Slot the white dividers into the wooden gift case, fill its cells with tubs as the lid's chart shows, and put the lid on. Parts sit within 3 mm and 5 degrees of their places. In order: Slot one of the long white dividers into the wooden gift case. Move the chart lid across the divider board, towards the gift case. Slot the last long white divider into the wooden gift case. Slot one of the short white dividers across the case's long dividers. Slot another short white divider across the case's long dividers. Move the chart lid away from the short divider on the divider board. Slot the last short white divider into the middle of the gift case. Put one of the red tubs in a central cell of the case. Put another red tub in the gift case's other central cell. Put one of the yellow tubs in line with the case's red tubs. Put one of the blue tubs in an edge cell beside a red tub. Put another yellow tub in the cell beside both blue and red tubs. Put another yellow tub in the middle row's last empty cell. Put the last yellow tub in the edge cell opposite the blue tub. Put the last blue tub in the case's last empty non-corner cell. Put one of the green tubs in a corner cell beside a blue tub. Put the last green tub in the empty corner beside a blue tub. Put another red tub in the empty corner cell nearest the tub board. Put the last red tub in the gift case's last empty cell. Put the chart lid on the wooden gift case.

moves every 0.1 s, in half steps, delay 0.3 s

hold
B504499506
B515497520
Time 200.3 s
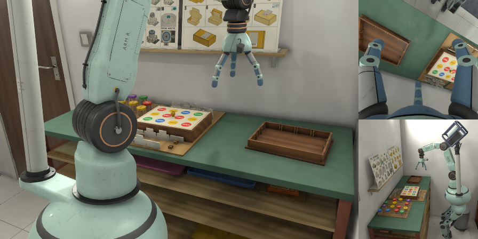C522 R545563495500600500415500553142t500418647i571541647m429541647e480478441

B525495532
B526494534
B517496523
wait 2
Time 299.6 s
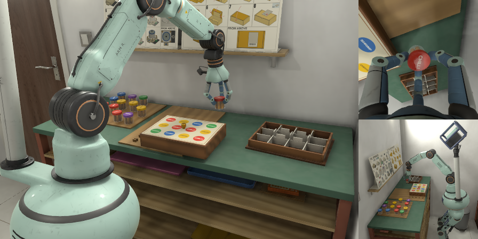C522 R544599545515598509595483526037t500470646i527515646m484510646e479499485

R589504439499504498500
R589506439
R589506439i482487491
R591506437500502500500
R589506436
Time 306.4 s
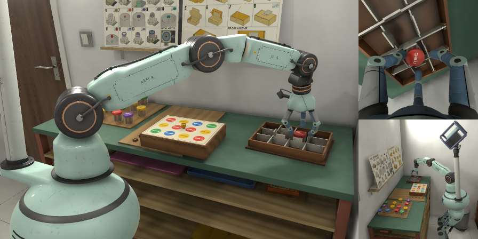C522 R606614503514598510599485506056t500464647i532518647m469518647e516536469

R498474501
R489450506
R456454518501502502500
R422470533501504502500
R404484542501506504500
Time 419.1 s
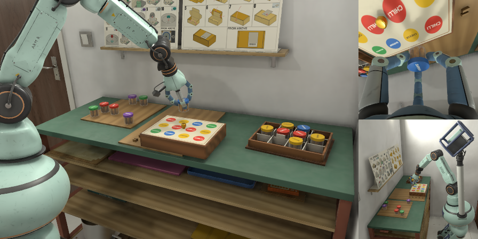C522 R502597540529590531483473595040t500472646i524513646m475514646e418488495

B501472500
B501470500
B500468500
B500465500
B500464500
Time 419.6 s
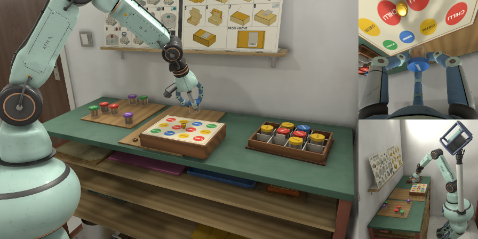C522 R513597535529590532483473595040t500472646i524513646m475514646e430488489

B500463500
B500462500
B501461500
B501460500
B500461500
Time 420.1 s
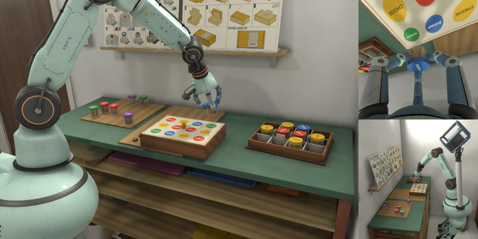C522 R532597525529591532483473595040t500472646i524513646m475514646e450488479

B500461500
B500462500
B500462500
B501464500
B501465500
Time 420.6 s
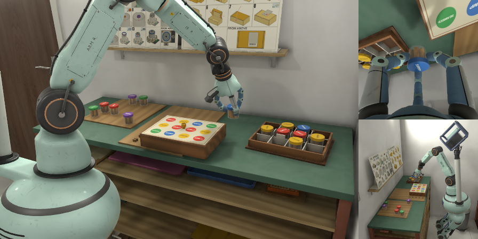C522 R549597517528591532483473595040t500472646i524513646m475514646e466488472

R498500501 B500466500
B500468500
B500471500
B500473500
B500476500
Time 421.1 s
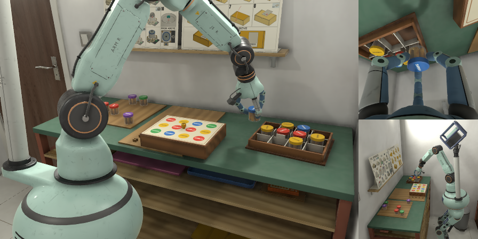C522 R568597507529591531483473595040t500472646i524513646m475514646e486488461

B500479500
B500482500
B501484500
B501488500
B500491500
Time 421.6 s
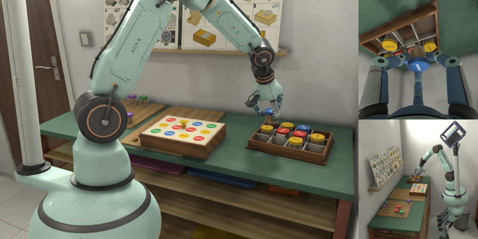C522 R579597502528591532483472595040t500472646i524513646m475514646e496488456

B500494500
hold
hold
hold
hold
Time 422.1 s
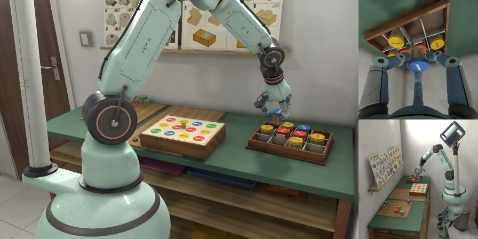C522 R585597499528591532483472595040t500472646i524513646m475514646e502488454

hold
R502518499
R502536499m514490494
R500544500
R500542500
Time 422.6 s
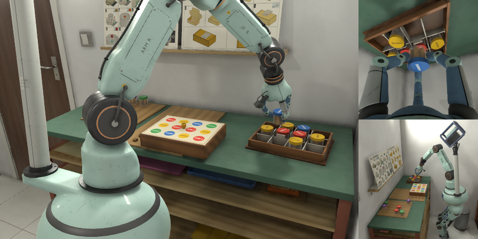C522 R585597499529591532483473595040t500472646i524513646m475514646e502488454

R499530498
R499518498
R500508500
R500504500
hold
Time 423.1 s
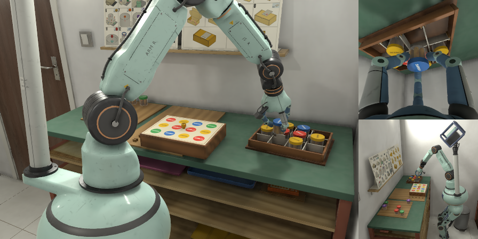C522 R585607499528591531483473595040t500472646i524513646m475513646e506492456

hold
hold
R499508496495504504500
R498516491489508506500
R498528491491508504500
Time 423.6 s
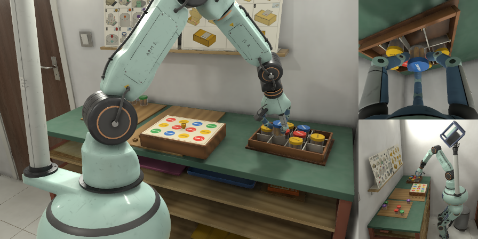C522 R585608499529591531483473595040t500472646i524513646m475513646e507493456

R498536494495506504500
R500532497
R502522499
R500510500
hold
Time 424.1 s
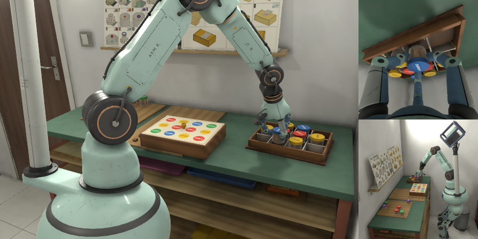C522 R585615497527593525489478597040t500472646i524513646m475513646e509495458

hold
R500500500t500515494i484489492m515492494
hold
hold
R500504500
R500506500
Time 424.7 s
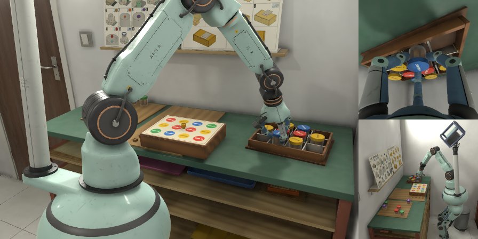C522 R585617497527593525489478597040t500472646i524513646m475513646e511497459

hold
Rt500511496i487492495m511493496
Rt500504499i496497499m504498499
Rt500499500i501500500m499501500
Rt500497500i503501500m497501500
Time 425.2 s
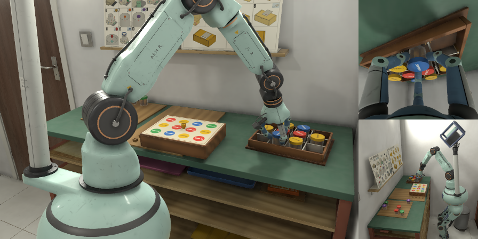C522 R585618497527593525489478597040t500472646i524513646m476514646e511497459

Rt500497500i503502500m497501500
Rm498501500
Ri502502500
Rt500499500i502502500m499501500
Rt500499500
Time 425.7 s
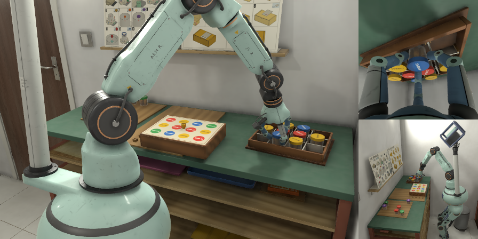C522 R585618497527593525489478597046t500469646i527514647m473515646e511497459

Rt500499500
hold
Rm499501501
hold
R500498500
R500490500
R500480500
R500478500
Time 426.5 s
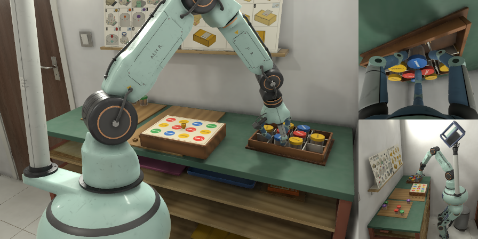C522 R585617497527593525489478597051t500467646i529517647m470517647e511497459

R500480500
R501488502
hold
hold
hold
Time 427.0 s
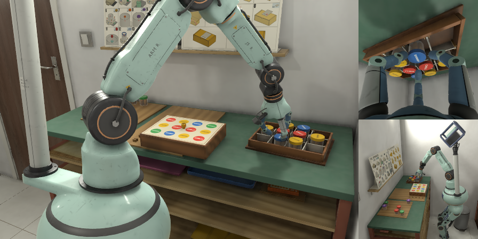C522 R585613497527593525489478597051t500467646i529517647m470517647e509495458

R500492500498502501500
R502488499498504507500
R503490498497510512500
R504498499494516519500
R504502499494520525500
R506502498492520526500
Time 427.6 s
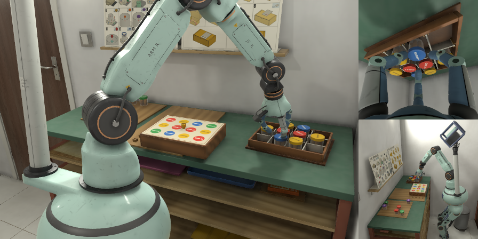C522 R585611497525594524491478597051t500467646i529517647m470517647e509495458

R506502498491522524500
R506502498490522523500
R504502499490518520500
R504504499492516516500
R503510500496510511500
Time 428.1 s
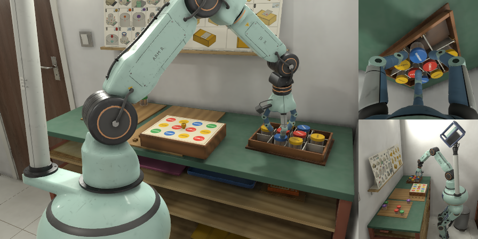C522 R586611496508599514512485598051t500467646i529517647m470517647e514500460

R503514500498506507500
R503518500
R500518500
R494510499500500500500
R489504498
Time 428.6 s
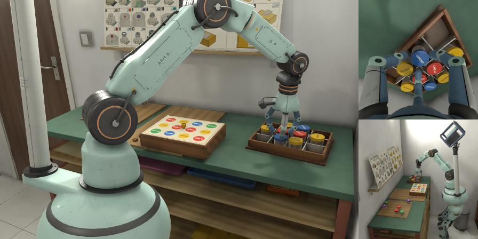C522 R586613496496600508526493596051t500467646i529517647m470517647e520507461

R487500500
R489500498
hold
R497498500
R500496500
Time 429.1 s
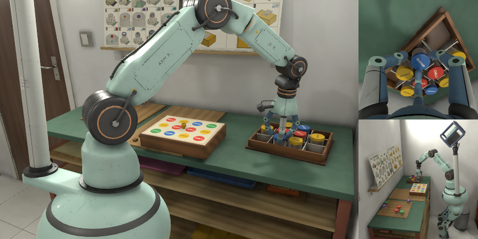C522 R585616496496600508526494596051t500467646i529517647m470517647e520507462

R503494500
R503494500
R503496500
hold
R500500500
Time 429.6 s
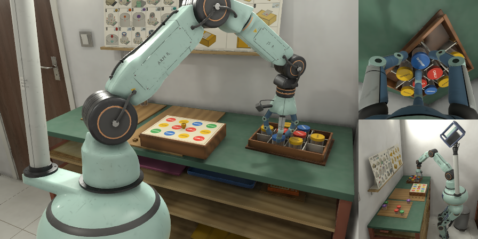C522 R584615496496600508526494596051t500467646i529517647m470517647e519506462

hold
hold
R498474501t500497501i502501500m499501500
R491452504
R460454520500502500500
R427468540500506503500t500499500
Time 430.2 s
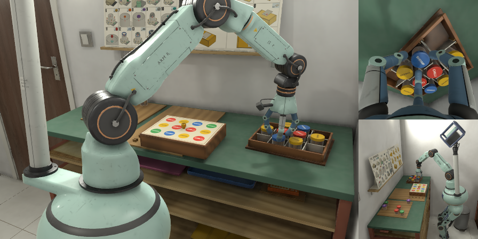C522 R584614496496600508526494596051t500467646i530517647m470517647e519506462

R409482548500506503500
R406492551500506503500
R406494551501508502500
R403494550500508503500
R404496549500506503500
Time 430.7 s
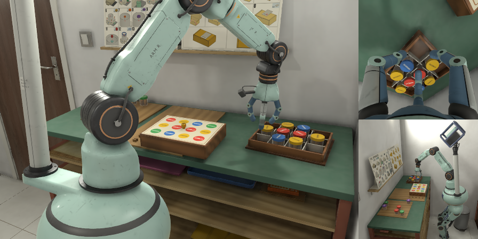C522 R568605504495600508530494595056t500464647i531518647m469518647e508497463

R406496551501506504500
R404494552501506504500
R404496552501506502500
R406496551501508502500
R404496552501508504500
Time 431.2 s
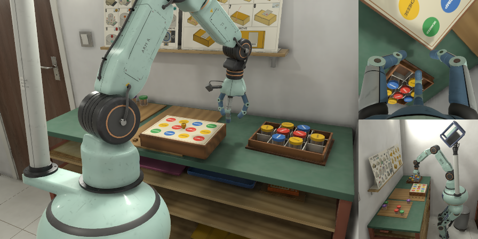C522 R539603520494599508537495593056t500464647i531518647m469518647e492489466

R406496551501506504500
R406498551500506503500
R406498551500506503500
R406498551502506503500
R406498551502508503500
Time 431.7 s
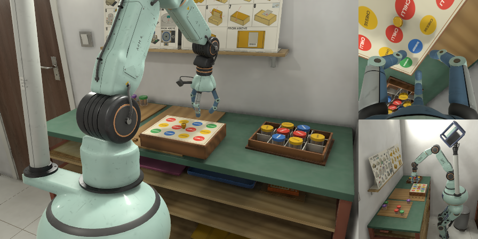C522 R516602532493599509543495590056t500464647i531518647m469518647e483486469

R404498552500508503500
R404500552500506503500
R404500552502506503500
R406500551502506503500
R404502552500508503500
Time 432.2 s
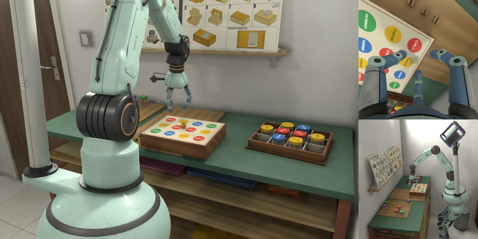C522 R490602546492599509549496587056t500464647i531518647m469518647e474486473

R406502551500508503500
R404502552501506504500
R406502551502506503500
R404504552501506502500
R404504552500506503500
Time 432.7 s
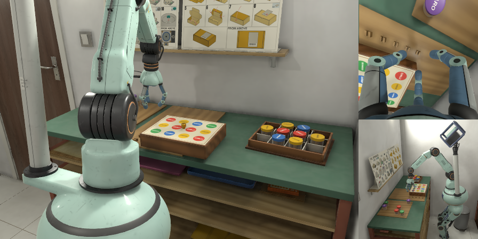C522 R463602560491599510555497584056t500464647i531518647m469518647e466490481

R406504551501506504500
R406504551502508503500
R406504551501508502500
R404506552500506503500
R405506554501506504500
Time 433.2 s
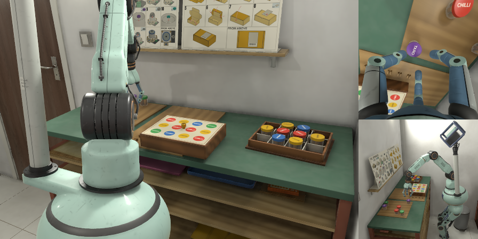C522 R437603574490599510560498580056t500464647i531518647m469518647e455497491

R404506552502506503500
R406504551501508502500
R406506551501508502500
R410508550502506503500
R422510543502504503500
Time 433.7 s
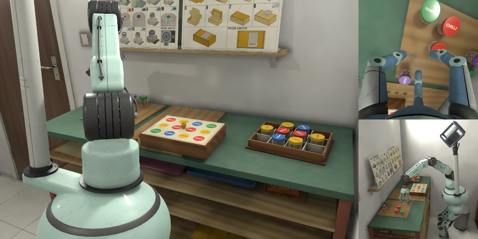C522 R411605588489599511565499576056t500464647i531518647m469518647e442511501

R440514533501504502500
R464518519
R487518510
R497512502501500502500
hold
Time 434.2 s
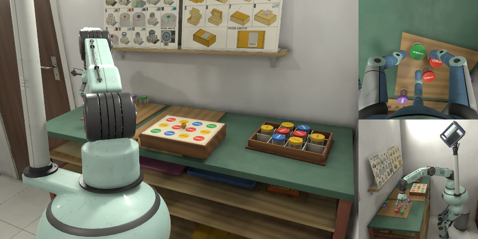C522 R390608598488599511569500573056t500464647i531518647m469518647e429533510

hold
R500514500
R499530498
R499538498
R502534499
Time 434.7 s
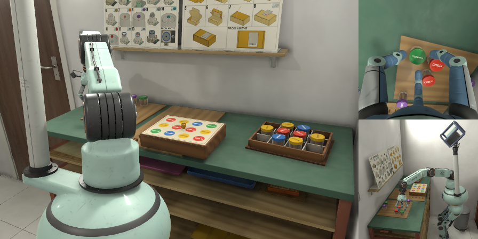C522 R389610599488598512569500573056t500464647i531518647m469518647e428536511

R502526499
R500518500
hold
hold
hold
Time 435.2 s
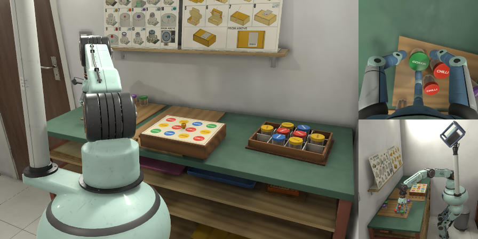C522 R389618599488599512569500573056t500464647i531518647m469518647e428538512

Rt500506500i495497500m505497500
hold
Rt500506500i495497500m505497500
Rt500506500i495497500m505497500
Rt500506500i495497500m505497500
Rt500503500i499500500m501499500
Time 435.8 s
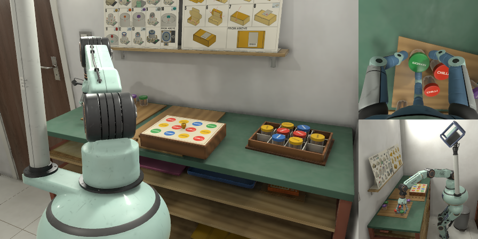C522 R389619599487598512569500573046t500469647i528516647m473516647e428539512

Rt500505498i492496497m508495497
Rt500511495i485492493m515491493
Rt500515493i480488490m520488490
Ri481489491m519489491
hold
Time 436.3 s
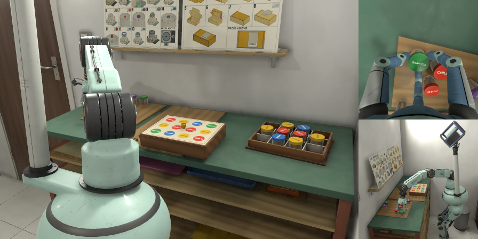C522 R389619599487598512569500573041t500472647i526515647m475515647e428539512

Rt500514495m518490492
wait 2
R500476500
R502450499
R503430498
R511428494
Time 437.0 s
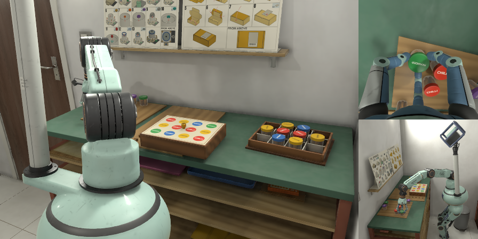C522 R389617599488598512569500573039t500473646i525514646m476514646e428538512

R537444480500498500500
R566462465500496500500
R588478454498494501500
R596490451497494500500
R597494450499494498500
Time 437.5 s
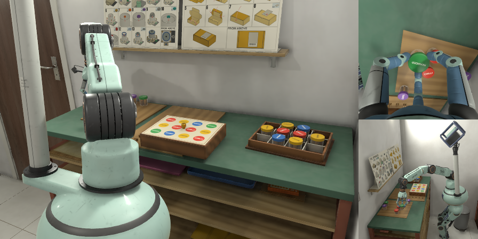C522 R395602596487598512568500573039t500473646i525514646m476514646e431528509

R596494451499494498500
R596494451499494498500
R596496451498494501500
R596496451498494501500m519491492
R596494451499492498500
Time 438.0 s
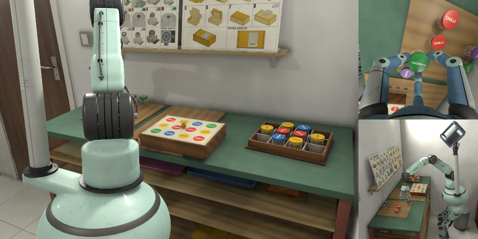C522 R420600583487598511564500577039t500473646i525514646m476514646e446506498

R596494451499492498500
R596496451499494498500
R596496451499494498500
R596498451499494498500
R597498450497494500500
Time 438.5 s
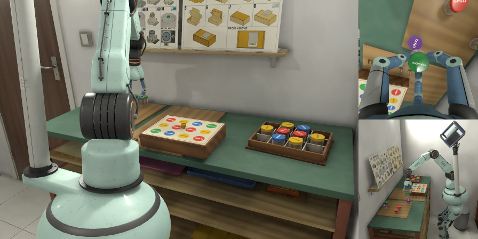C522 R447598569486598511559500581039t500473646i525514646m476514646e458495488

R597498450497494500500
R596498451500494500500
R594500452500494500500
R596500451499494498500
R594500452499494498500
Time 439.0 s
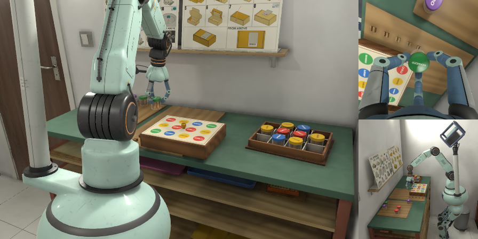C522 R476598555485598509553500585039t500473646i525514646m476514646e470488477

R594500452499494498500
R594502452499494498500
R596504451500492500500
R594504452500492500500
R597504452499494498500
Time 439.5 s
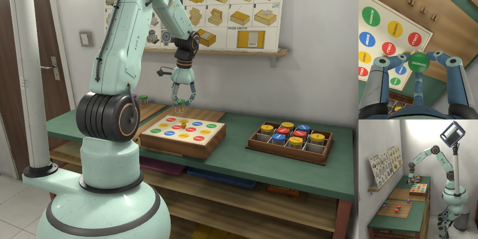C522 R502598541485598508548500588039t500473646i525514646m476514646e479487472

R598504451499494498500
R597504450499494498500
R596504451500494500500
R594506452500494500500
R594506452499494498500
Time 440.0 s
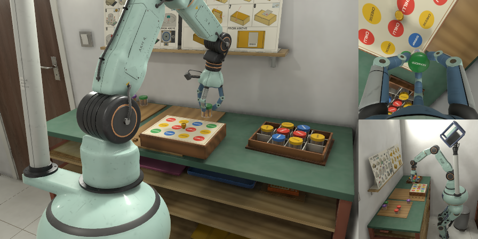C522 R526599529484598508543500590039t500473646i525514646m476514646e488488470

R597506452499494498500
R597504452499494498500
R596504451500494500500
R590506453500494500500
R577514460
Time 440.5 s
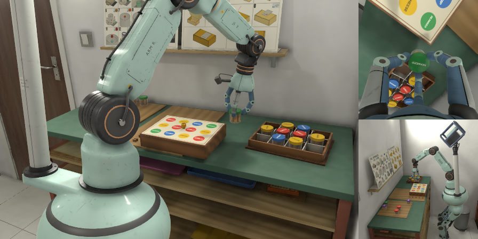C522 R552600516483598506538500593039t500473646i525514646m476514646e500494467

R557522472500496497500
R529524486
R509520496
R500512500
R500506500
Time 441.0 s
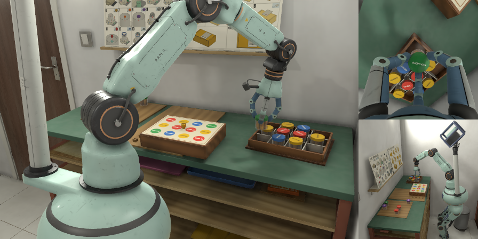C522 R572604506483598506533500594039t500473646i525514646m476514646e513503465

R500502500
hold
hold
R499516498
R499536498
R499544498
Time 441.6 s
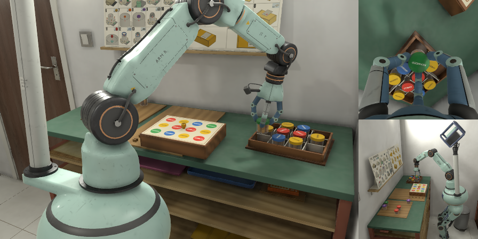C522 R573606506484598506533500594039t500473646i525514646m476514646e515504465

R500542500
R499532498
R500518500
R500508500
R500504500
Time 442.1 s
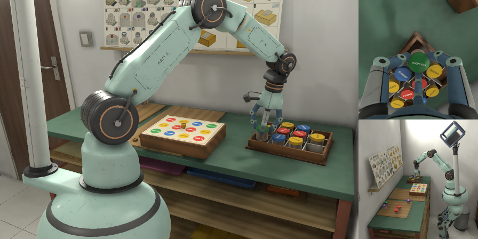C522 R572615505484598506533500594039t500473646i525514646m476514646e517507467

hold
hold
hold
R500504500
R500508500
hold
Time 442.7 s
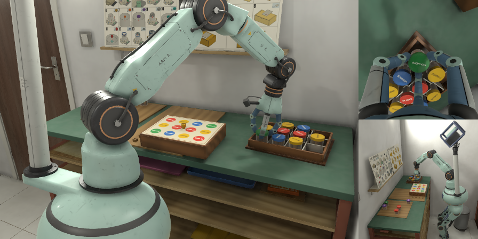C522 R572618505484599506533500594039t500473646i525514646m476514646e518508467

Rt500510496i486492494m514493494
R500500500t500504499i495497499m505497499
Rt500499500i501501500m499500500
Rt500497500i502502500m497502500
Rt500495500i504502500m496502500
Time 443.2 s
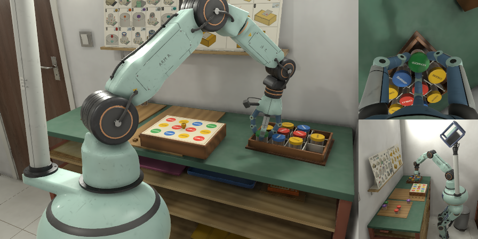C522 R572619505484599506533500594039t500473646i525514646m476514646e518509467

Rt500494500i504502500m496502500
Rt500496500i502501500
hold
hold
hold
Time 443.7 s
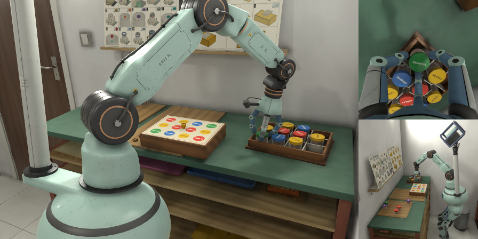C522 R572619505484599506533500594050t500467647i530516647m472517647e518509467

R498474501t500498500i501501500m498501500
R496448505
R481436524502500499500
R463442548503502498500
R447460570506502495500
R438480581508502494500
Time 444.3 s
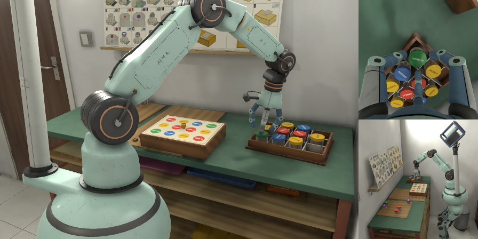C522 R572611506484599506533499594055t500464647i531517647m469518647e516506466

R436490585509502496500
R435492586509502496500
R434492589511502494500
R435494586511502494500
R435496584510502493500
